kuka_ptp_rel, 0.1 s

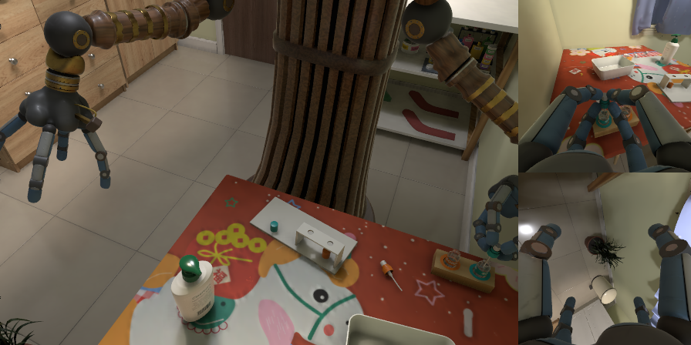R joints 2 4 3 99 0 -73 45, 707 -299 200, 50 -5 -87, 54 -76 35, 195, tips 0 -110 179, 110 0 179, 0 109 179, -110 0 179. L joints 16 -9 59 70 86 -84 22, 358 558 111, 95 -19 -24, 3 -71 71, 21, tips 0 19 178, 18 0 178, 1 -22 178, -21 1 179. Torso joints 597. Base. Camera 1004 375 762, -63 -36 -69, -50 87 0

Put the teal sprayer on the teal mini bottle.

L: PTP_REL {A1 -0.16, A2 1.12, A3 1.52, A4 -1.64, A5 -1.34, A6 -0.76, A7 -1.18}
L: GRIP(5.8)
